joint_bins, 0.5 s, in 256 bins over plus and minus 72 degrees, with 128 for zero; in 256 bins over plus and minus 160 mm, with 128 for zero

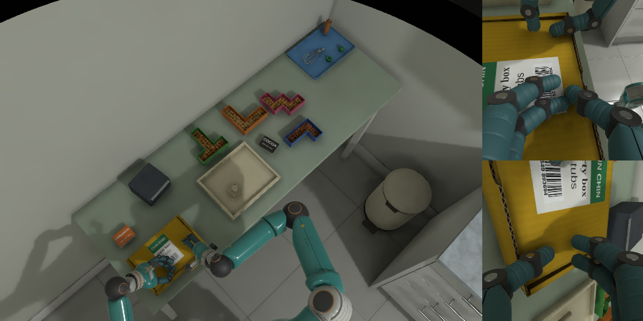R joints 72 47 -65 122 32 -90 85, 506 -93 101, 65 2 -76, 76 0 65, 17, tips 0 -17 144, 12 17 147, -12 17 147. L joints 55 24 -19 83 81 -90 32, 499 10 97, -12 -74 -67, -99 16 0, 0, tips 0 12 146, 12 -10 147, -12 0 142. Torso joints 462. Base. Camera 162 94 1714, 26 -31 -91, -68 -73 5

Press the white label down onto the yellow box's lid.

128 128 128 128 128 128 128 67 128 129 128 128 128 128 128 128 128 133 122 125 121 125 131 129 21 128 128 128 128 128 128 128 119 131 128 128 128 128
